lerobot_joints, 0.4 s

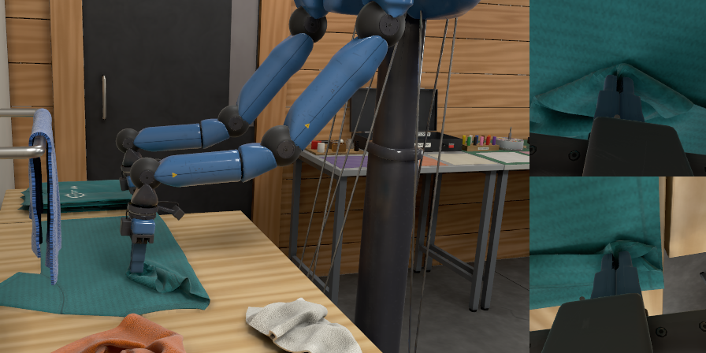R joints 10 30 55 -2 -93 -9, 567 -305 831, -15 0 -99, 0 -100 0, 5. L joints -7 32 53 -1 -79 7, 638 152 837, 11 1 -99, 0 -100 -1, 4. Torso joints 749. Base. Camera 808 1505 1384, -33 -92 -23, -94 32 4
{"right_j1.pos": 9.7, "right_j2.pos": 30.2, "right_j3.pos": 54.6, "right_j4.pos": -1.5, "right_j5.pos": -93.2, "right_j6.pos": -9.5, "right_grip.pos": 5, "left_j1.pos": -6.9, "left_j2.pos": 32.0, "left_j3.pos": 52.8, "left_j4.pos": -1.1, "left_j5.pos": -78.5, "left_j6.pos": 7.2, "left_grip.pos": 5, "t1.pos": 749.4, "forward.pos": 0.0, "left.pos": 0.0, "turn_left.pos": 0.0}

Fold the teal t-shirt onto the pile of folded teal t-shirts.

{"right_j1.pos": 10.3, "right_j2.pos": 25.9, "right_j3.pos": 65.0, "right_j4.pos": -1.7, "right_j5.pos": -99.3, "right_j6.pos": -10.2, "right_grip.pos": 7, "left_j1.pos": -7.4, "left_j2.pos": 27.2, "left_j3.pos": 67.3, "left_j4.pos": -0.9, "left_j5.pos": -91.0, "left_j6.pos": 7.4, "left_grip.pos": 0, "t1.pos": 749.4, "forward.pos": -0.1, "left.pos": 0.1, "turn_left.pos": 0.0}
